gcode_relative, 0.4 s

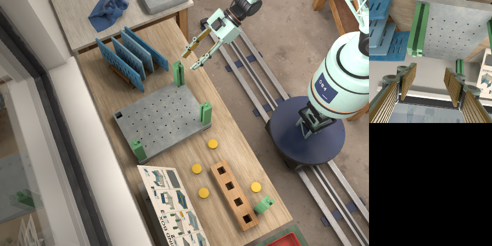R 690 -336 290, 82 8 -57, -9 100 1, 64. Camera 1060 443 1545, -15 -37 -92, -90 43 -3

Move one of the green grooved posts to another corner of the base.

G91 G1 X10.4 Y-37.7 Z-20.2
